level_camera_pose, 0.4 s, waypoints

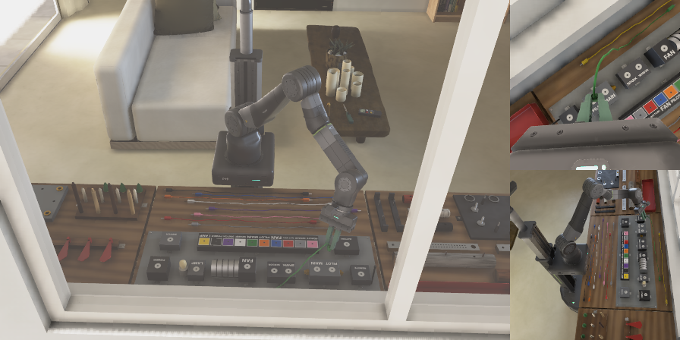R 254 1230 1143, -21 92 -32, -83 0 55, 11. Base. Camera 1422, 0 63 78, 100 0 0
R563808536479592468417500555011 B500500500

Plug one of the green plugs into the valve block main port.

R557818539479580443406500534000
